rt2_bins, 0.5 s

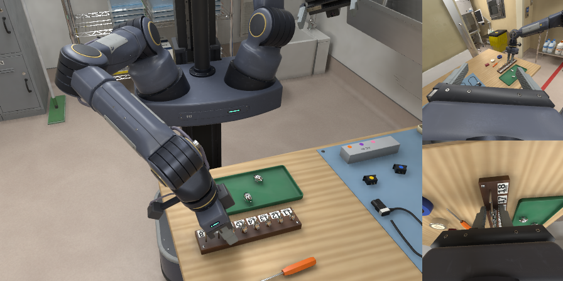R 629 -64 31, -4 40 -91, -100 -9 0, 29. L 299 249 332, 85 -48 -20, -52 -78 -34, 110. Camera 1107 -177 625, -79 14 -60, 19 98 -2

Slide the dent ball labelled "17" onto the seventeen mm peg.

0 128 128 148 112 98 164 188 128 128 128 128 128 128 0
